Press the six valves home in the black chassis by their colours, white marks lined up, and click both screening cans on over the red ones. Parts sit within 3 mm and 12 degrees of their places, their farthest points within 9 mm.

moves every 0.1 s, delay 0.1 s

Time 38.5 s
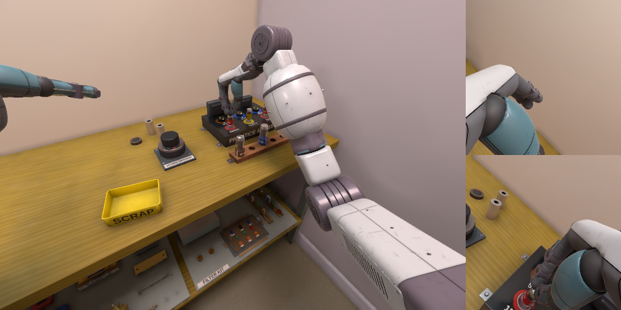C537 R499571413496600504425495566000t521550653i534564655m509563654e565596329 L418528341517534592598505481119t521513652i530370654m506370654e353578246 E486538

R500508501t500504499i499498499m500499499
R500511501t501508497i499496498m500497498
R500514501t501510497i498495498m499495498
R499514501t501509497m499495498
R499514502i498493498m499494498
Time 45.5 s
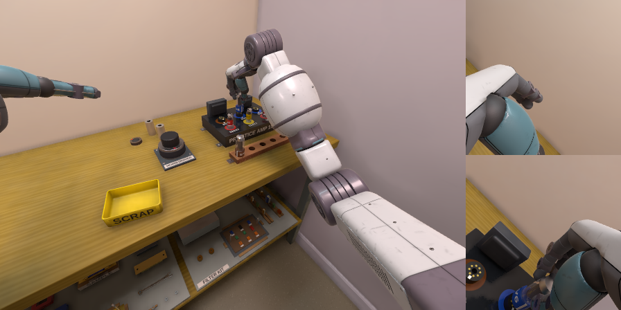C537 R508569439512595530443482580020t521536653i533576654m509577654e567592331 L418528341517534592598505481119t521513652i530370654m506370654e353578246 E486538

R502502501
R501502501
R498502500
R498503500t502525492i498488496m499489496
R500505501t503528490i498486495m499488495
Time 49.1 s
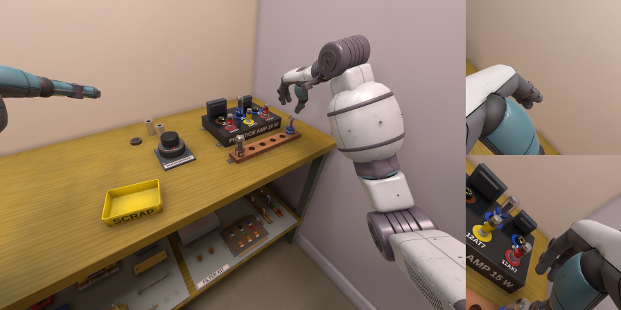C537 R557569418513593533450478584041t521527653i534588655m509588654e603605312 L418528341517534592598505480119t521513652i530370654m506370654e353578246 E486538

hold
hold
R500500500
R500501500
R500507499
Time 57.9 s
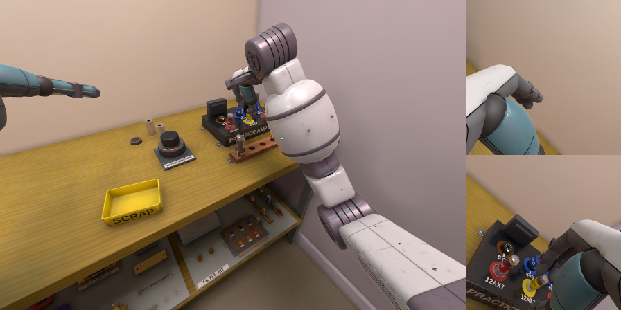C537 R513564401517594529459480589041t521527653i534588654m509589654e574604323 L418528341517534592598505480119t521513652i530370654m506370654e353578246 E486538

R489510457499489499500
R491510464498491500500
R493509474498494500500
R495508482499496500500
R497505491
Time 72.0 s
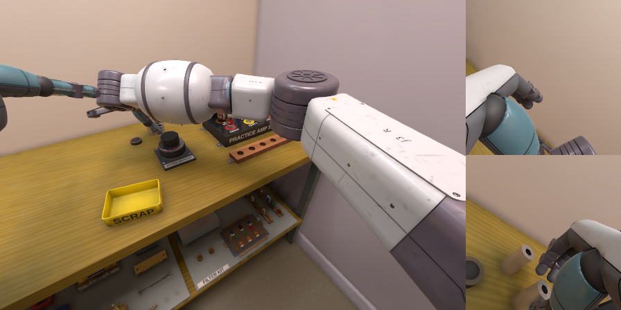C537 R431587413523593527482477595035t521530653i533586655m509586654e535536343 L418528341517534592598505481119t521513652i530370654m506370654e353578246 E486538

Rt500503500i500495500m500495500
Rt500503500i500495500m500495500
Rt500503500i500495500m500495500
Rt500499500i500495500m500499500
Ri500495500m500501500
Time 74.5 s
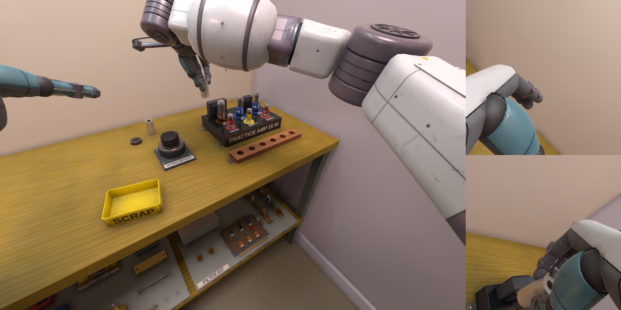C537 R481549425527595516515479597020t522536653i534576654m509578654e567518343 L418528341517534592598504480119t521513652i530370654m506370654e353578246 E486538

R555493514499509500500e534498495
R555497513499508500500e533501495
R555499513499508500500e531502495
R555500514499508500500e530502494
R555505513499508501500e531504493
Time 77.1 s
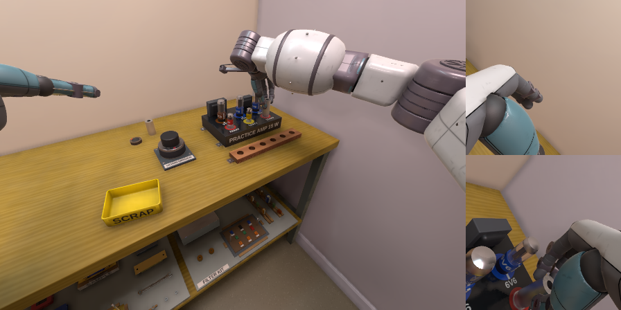C537 R535575438529596503542485589020t522536653i534576654m509578654e597532338 L418528341517534592598505481119t521513652i530370654m506370654e354578246 E486538

R500504500t500499500i500500499m500500499
Ri500501500m500500499
R500501500i500501500m500501500
R500500500t501500500i500501500m500501500
R500498500500500501500t500498500i500503500m500503500
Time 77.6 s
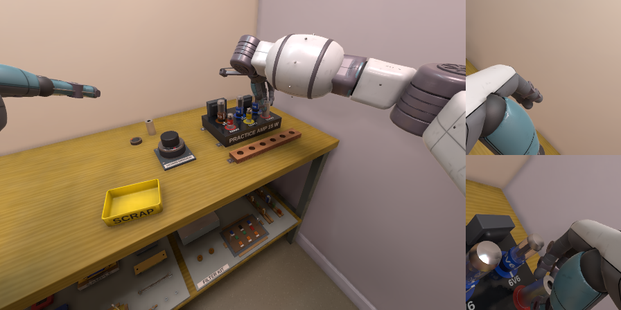C537 R535576438529596503542485589024t521534653i534578654m509580654e597532338 L418528341517534592598505481119t521513652i530370654m506370654e354578246 E486538

R501493500500500505500t500496500i500504500m500504500
R503487499500499510500
R504484498501499512500t500499500i500503500
R503485498501499512500t500502500i500500501m500499500
R503487499500499512500t500506500i500495500m500495500e516498493
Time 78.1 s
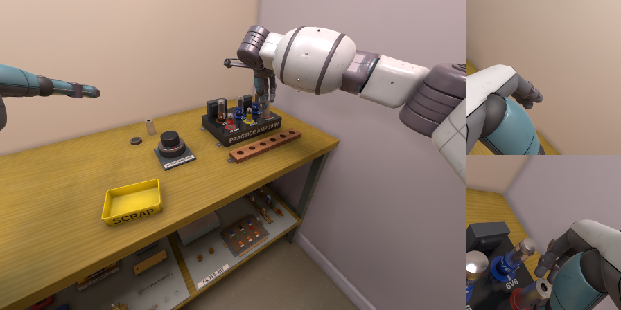C537 R535572437518598504543489590032t521531653i534583654m509584654e602532337 L418528341517534592598505481119t521513652i530370654m506370654e353578246 E486538

R502489500500499511500t500509500i500491500m500492500e515498493
R502493500500499507500t500511500m500490500
Rt500509500m500496500
R499500500500500501500t500503500i500496500m500496500
Rt500503500i500496500m500496500
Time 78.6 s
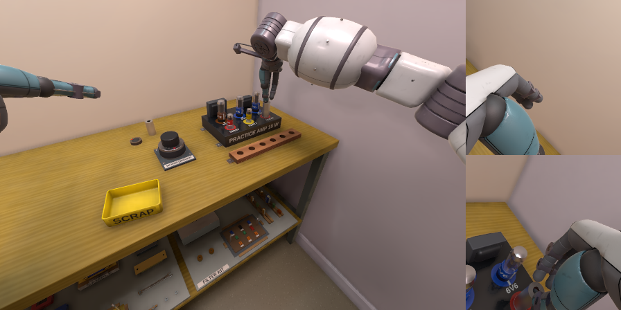C537 R536567437503600504543495590011t521542653i534575654m509574654e608532334 L418528341517534592598505481119t521513652i530370654m506370654e353578246 E486538

Rt500503500i500495500
Ri500495500m500496500
Rt500504500i500495500m500496500
Rt500504500i500495500m500496500
Rt500504500m500496500
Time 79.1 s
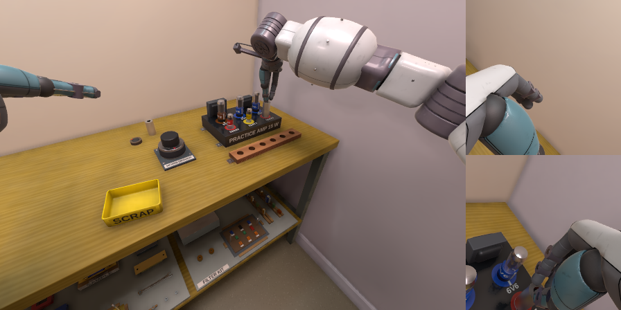C537 R535567437503600504543495590000t522547653i534567655m509568654e608532334 L418528341517534592598505481119t521513652i530370654m506370654e353578246 E486538

R500501500t500504500m500497500
R500505500t500506498i499496499m500497499
R500509500t502517493i497491496m499492496
R500511500t503528488i496486494m499487493
R501512500t502521491i497489495m499490495
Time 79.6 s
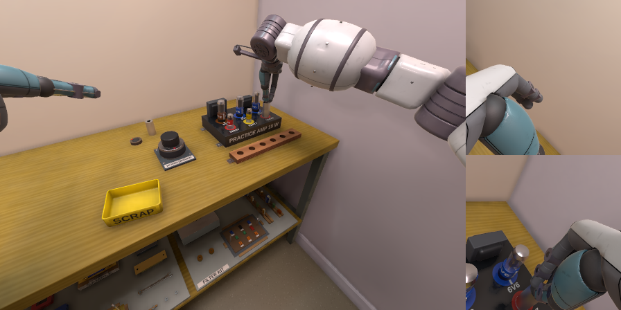C537 R535569437503600504543495590000t521553652i533563654m509563653e608534334 L418528341517534592598505481119t521513652i530370654m506370654e353578246 E486538

R501514501t504528487i497486494m498488493
R501517502t504527487i497486494
R501517502
Rm501491495
hold
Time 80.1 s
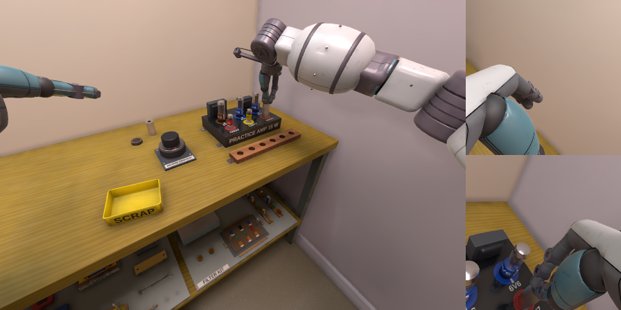C537 R535570437502600505543494590000t522555651i534562654m506559651e608535335 L418528341517534592598505481119t521513652i530370654m506370654e354578247 E486538

hold
R501501503t503521490i496490495m500494496
R498486502499499499500t501502498i499504500m501509501e497489501
R487478500500496498500t500480502i501519501m502524503
R474476495502492498500t500476503i502525502m501521503
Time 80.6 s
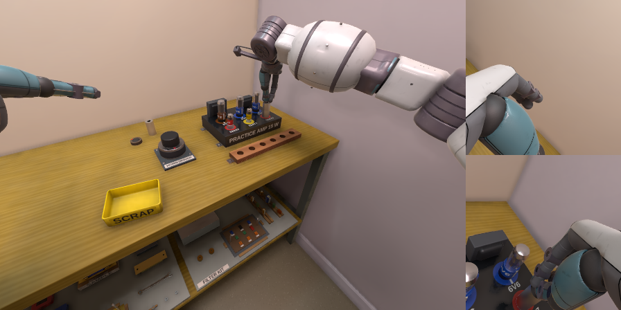C537 R535568437502600504542495590000t522556651i534565654m507561652e608533334 L418528341517535592598505481119t521513652i530370654m506370654e353578245 E486538

R459483492502488498500t499474503i499518500m501520502
R451489492503486497500i499510499m500511500e480492508
R446495492503485497500
R445497491503484497500i500502500m500502500
R445498491503484497500e476498508
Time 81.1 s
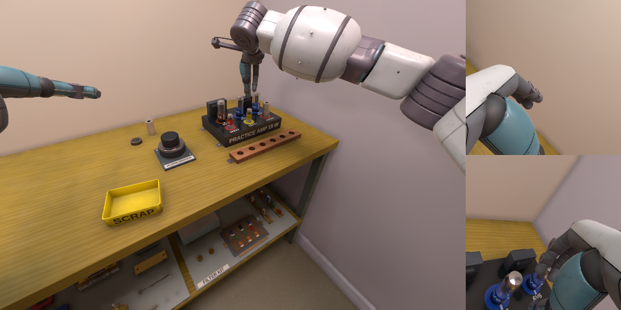C537 R512560433506599510520489597041t521528654i534589654m509589654e596529338 L418528341517534592598505481119t521513652i530370654m506370654e354578246 E486538

R446499491504483497500e476498508
R446501491504483497500e477501507
R445503491503483497500e477502506
R445503491503482497500e475501506
R446504491504482497500e476503505
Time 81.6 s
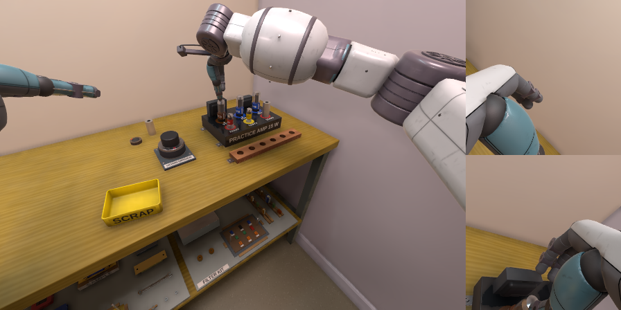C537 R486560429508598517491483598042t521527654i534589655m509589654e586528341 L418528341517534592598505481119t521513652i530370654m506370654e354578246 E486538

R447506491504482498500e475503505
R446508491503483498500e474504504
R447510491503483497500e472505504
R447512491504483497500e470506504
R448514491504483497500e470507503
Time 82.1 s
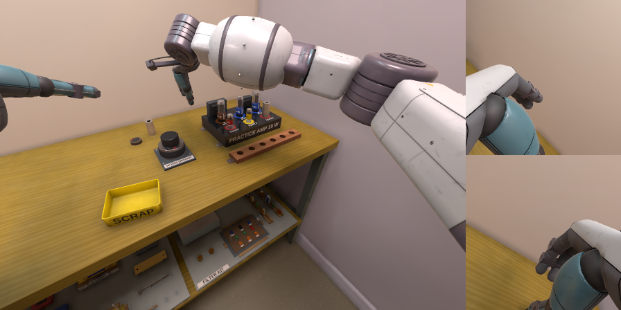C537 R455563425507596526457479588042t521527654i534589655m509589654e567530345 L418528341517534592598505481119t521513652i530370654m506370654e354578246 E486538

R448515491503483498500e469507502
R449517492503484498500e469509501
R452519492503485498500e470510500
R458521493503487498500e474511499
R466519495503489499500e478510499
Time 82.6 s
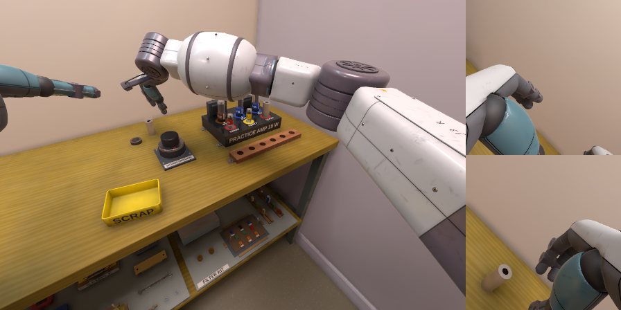C537 R428572420503594533433478570042t521527654i534589655m509589654e551534345 L418528341517534592598505481119t521513652i530370654m506370654e354578246 E486538

R476517497502492499500
R485513498501495500500
R493508499
hold
hold
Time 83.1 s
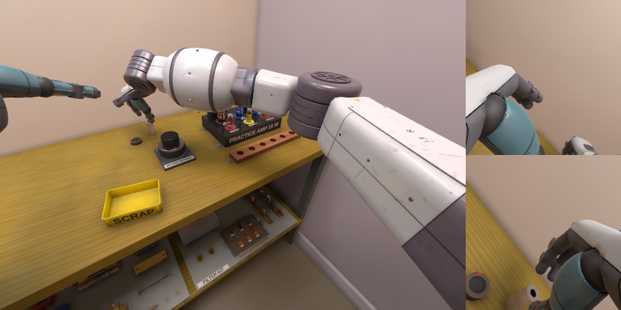C537 R418579419501593536425477563042t521527654i534589655m509589654e545537344 L418528341517534592598505481119t521513652i530370654m506370654e354578246 E486538

hold
R499504505
R498509510
R498517508
R499520503t500504500i500498500m500499500
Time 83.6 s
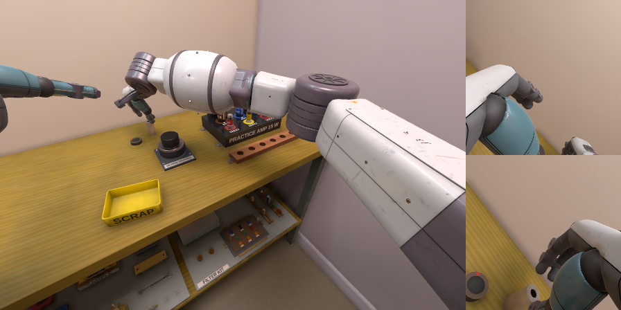C537 R418581421501594535426477563042t521527654i534589655m509589654e544539344 L418528341517534592598505481119t521513652i530370654m506370654e353578246 E486538

R500520500t500507500i500495500m500495500
R500516500i500495500
R500509500t500506500i500495500m500495500
R500503500t500505500i500495500m500495500
Rt500505500i500495500m500495500
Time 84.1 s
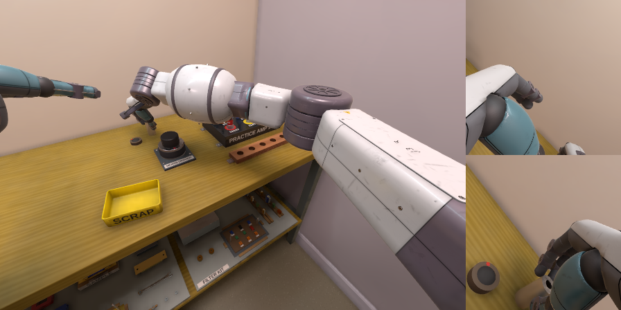C537 R418589422501593536426477563028t522535654i534583655m509583654e544544344 L418528341517534592598505481119t521513652i530370654m506370654e354578246 E486538

Rt500502500i500494500m500499500
Rt500502499i500499500m500499500
R500501500t501514496i499495498m500494498
Rt502525491i498490496m500489495e501496500
Rt502524492
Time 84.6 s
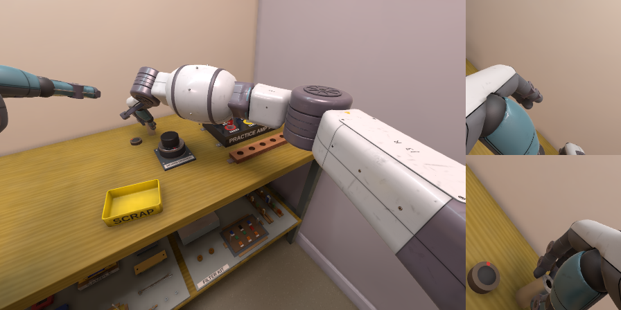C537 R418589422501593536426477563022t521537653i534580655m509581655e544543344 L418528341517534592598505481119t521513652i530370654m506370654e353578246 E486538

Ri498489497m499489496
hold
R500498500t503523493i498488497
R500490500500499500500
R502480500500498500500
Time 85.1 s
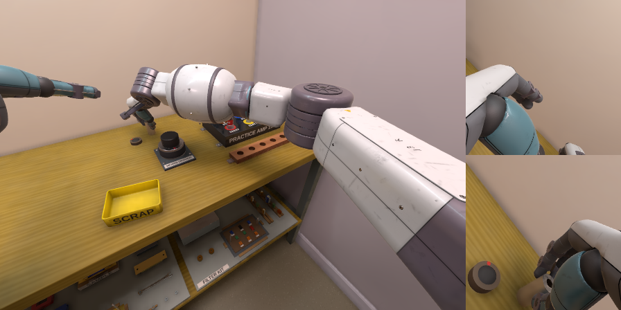C537 R418589422501593536425477563021t521538653i534580654m508580654e544542344 L418528341517534592598505481119t521513652i530370654m506370654e353578246 E486538

R510468499500497499500
R521461498499496499500
R534461497498495500500t502525492m500489496e536479502
R543464496498494500500t503528490i498486495m500488495e545481501
R550471496498494499500t503531489i498484495m500486495e552486498
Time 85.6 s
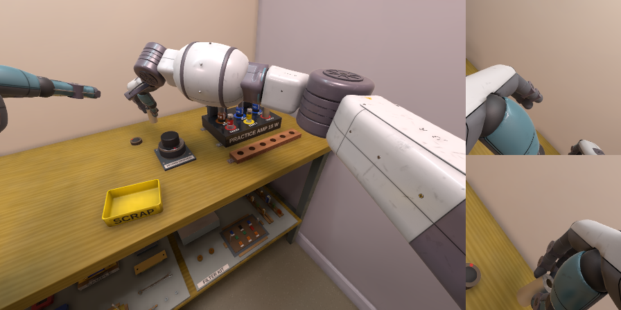C537 R426573421499594535422478558021t522538653i534580655m508580654e553535345 L418528341517534592598504480119t521513652i530370654m506370654e354578246 E486538

R553477495498494499500t503531488e553491496
R556482495498494499500e553495494
R557485495498493499500m499486494e552497492
R558489495497493499500e552499489
R559492495497493499500e551500487
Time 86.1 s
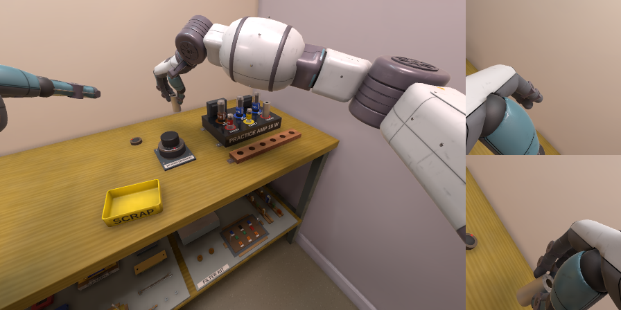C537 R456561418496594533415480548020t522539653i534579654m509580654e586530342 L418528341517534592598504480119t521513652i530370654m506370654e353578246 E486538

R559494495497494499500e550502485
R559496494498494499500e547504484
R558498495498494499500e545505482
R556499495498494499500e542505481
R549502495498495499500e536505482
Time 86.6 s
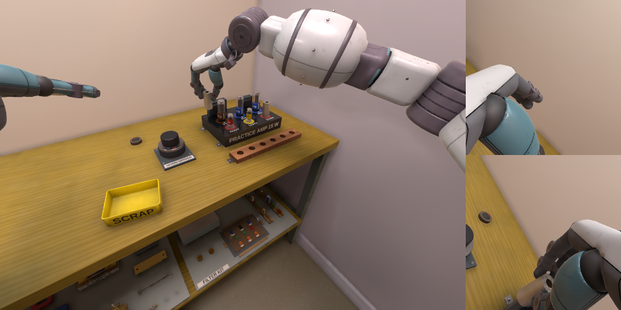C537 R486558415494595530409482538020t522539653i534579654m509580654e610532333 L418528341517534592598505480119t521513652i530370654m506370654e353578246 E486538

R539505496498497499500e528505485
R524508498498498500500
R512511499
R505507500
R502503500
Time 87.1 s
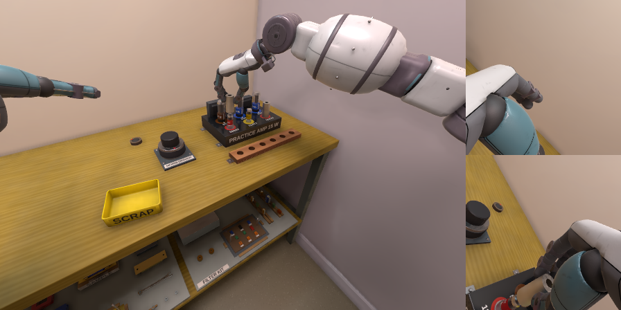C537 R500561413493596528408483534020t522539653i534579654m509580654e619535328 L418528341517534592598505481119t521513652i530370654m506370654e353578246 E486538

hold
hold
R498504501
R497507501
R498512501500499501500
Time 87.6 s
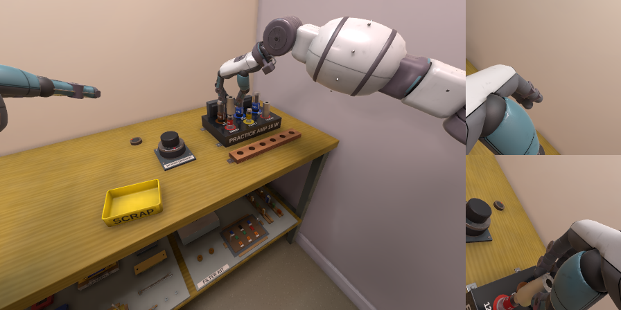C537 R500563413493596527408483535020t522539653i534579654m509580654e619536328 L418528341517534592598505481119t521513652i530370654m506370654e353578246 E486538

R500514500
R501517500
R500518500
R500519500e502504499
R499517500
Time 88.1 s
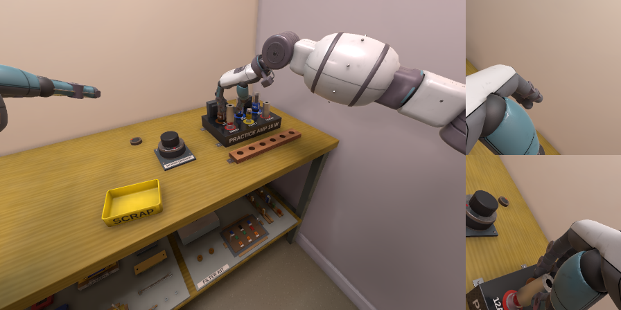C537 R500571413492596527408483534020t522539653i534579654m509580654e620539328 L418528341517534592598505481119t521513652i530370654m506370654e353578246 E486538

R500513500
R500511499t502524492i498488496m499489496
R500508499t501508498i499496499m500496499
R499505500t500499500i500501500m501500500
R500502500m500501500
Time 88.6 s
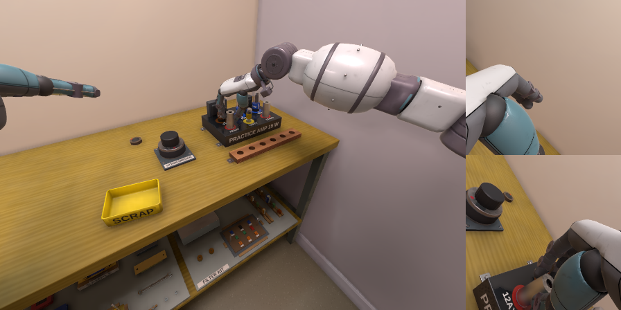C537 R500576413492596527408482534023t521537653i534580655m509580654e620541327 L418528341517534592598505481119t521513652i530370654m506370654e353578246 E486538

R500501500i500501500m500501500
R500500500t500500499i500501500m500501500
R500498501499500500500t500498500i500503500m500503500
R500493502495500499500t500496500i500505500m500504500
R500488502491500498500i500504500
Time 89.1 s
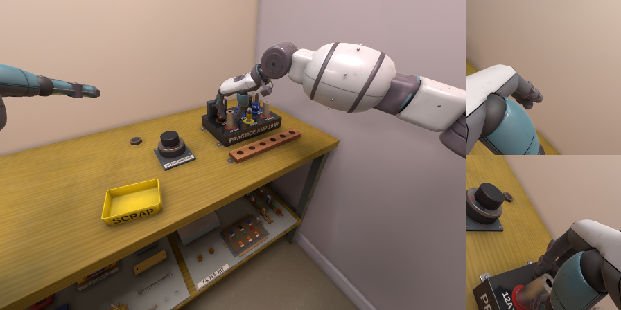C537 R500575413492596526408483534027t521535653i534583655m509584654e620541327 L418528341517534592598505481119t521513652i530370654m506370654e353578246 E486538

R499485503488499498500t500496500i500501500
R499485503488499498500t500502500i499498500m500499500
R499487503488499498500t500506500i499494500m500495500
R500490502489499498500t500510500i500491500m500491500
R500494501493499499500t500510500i500489500m500489500
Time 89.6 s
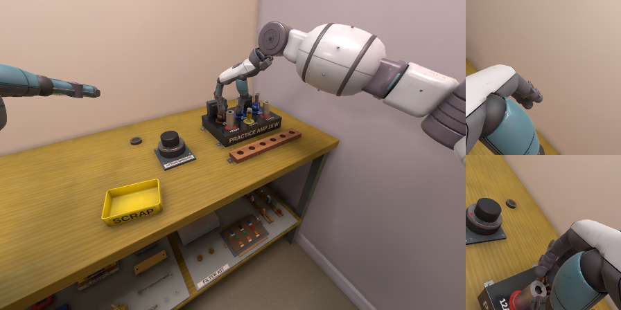C537 R499568414495600506407493535026t521536653i533582655m509583654e612537332 L418528341517534592598505481119t521513652i530370654m506370654e354578246 E486538

Rt500499500i500499500m500499500
Rt501507498i499496499m500497499
Rt500499500i500498500m500499500
Rt500502500i500495500m500496500
Rt499501501i500496500m500496500
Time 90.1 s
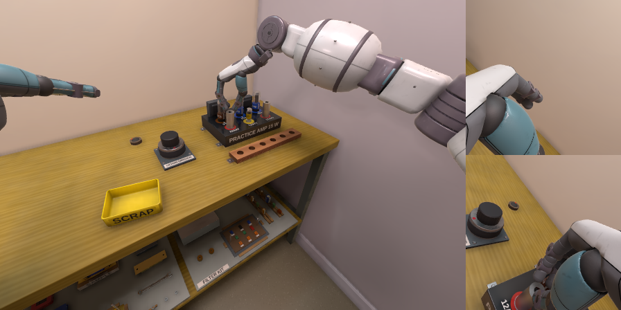C537 R500567414495600502406495534011t522543653i534573655m509575654e609536333 L418528341517534592598505481119t521513652i530370654m506370654e354578246 E486538

Ri500495500m500496500
Rt500503500i500495500m500496500
Rt500504500i500495500m500496500
Rt500504500i500495500m500496500
Rt500504500i500497500m500496500
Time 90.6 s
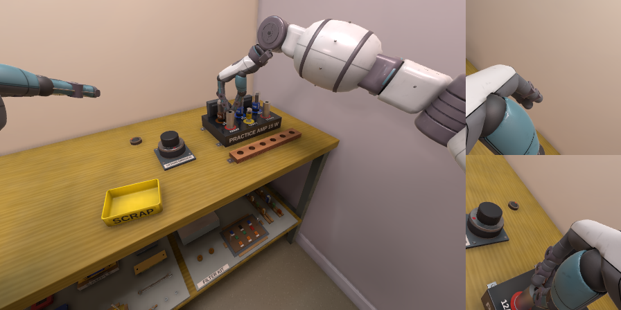C537 R500567414495600502406495534000t521547653i534566655m509569654e609536333 L418528341517534592598505481119t521513652i530370654m506370654e354578246 E486538

Rt500504500m500496500
R500504500t501506498i499496499m500498499
R500508500t502517494i498491497m499493497e500500500
R500511500t503527489i497486494m499488494e502500499
R500512500t503527488i497486494m499488494
